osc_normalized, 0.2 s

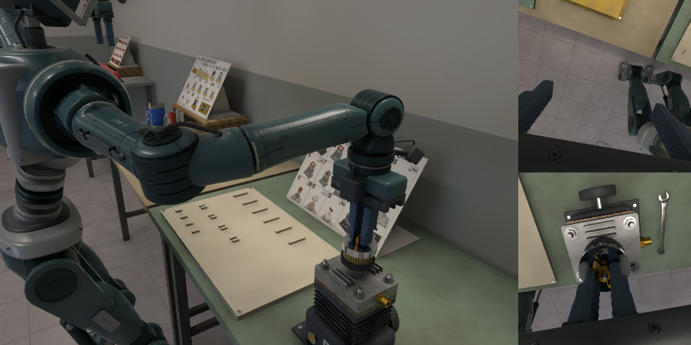R 360 -643 261, 1 -1 -100, -4 -100 1, 15. L 283 395 512, 0 0 -100, 0 -100 0, 110. Base. Camera -95 -960 605, 55 73 -40, 80 -60 0

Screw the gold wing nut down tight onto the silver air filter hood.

[0.000, -0.003, 0.000, -0.001, -0.004, -0.006, 0.26, 0.000, 0.000, 0.000, 0.000, 0.000, 0.000, -1.00, 0.000, 0.000, 0.000]
